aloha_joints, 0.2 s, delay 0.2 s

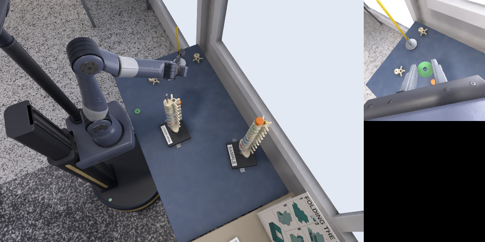R joints -2 20 105 52 37 -86, 509 119 315, 43 49 -76, 76 -65 0, 33. Torso joints 535. Base. Camera 253 -581 1287, 14 40 -91, 92 -39 -3
[-0.026, 0.346, 1.836, 0.912, 0.648, -1.496, 0.30, 0.535, 0.000, 0.000, 0.000]

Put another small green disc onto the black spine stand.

[0.145, 0.095, 1.898, 0.787, 0.856, -1.403, 0.00, 0.535, 0.000, 0.000, 0.000]
